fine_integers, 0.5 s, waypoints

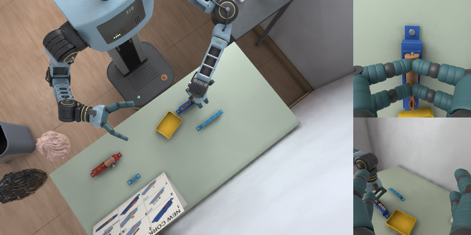R 424 -221 330, 74 67 -8, 67 -74 4, 112, tips 19 -66 131, 19 66 131, -19 66 131, -19 -66 131. L 481 97 44, 0 6 -100, 100 -3 0, 0, tips 19 6 109, 19 -7 109, -19 -7 109, -19 7 109. Base. Camera 625 -144 1221, -11 8 -99, 62 78 0
42371,-22102,33049,-18756,-7611,-17480,11170,1857,-6587,13115,1857,6569,13121,-1857,6570,13121,-1857,-6572,13120,48135,9668,4444,-22193,-21628,-598,0,1856,647,10856,1857,-668,10880,-1857,-664,10861,-1857,651,10860,0,0,0

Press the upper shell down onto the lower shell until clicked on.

42367,-22138,33023,-18748,-7603,-17494,11170,1857,-6583,13116,1857,6567,13123,-1857,6567,13123,-1857,-6567,13123,48106,9551,3534,-22307,-21757,-384,0,1856,533,10773,1857,-535,10785,-1857,-486,10766,-1857,468,10759,10,1,0
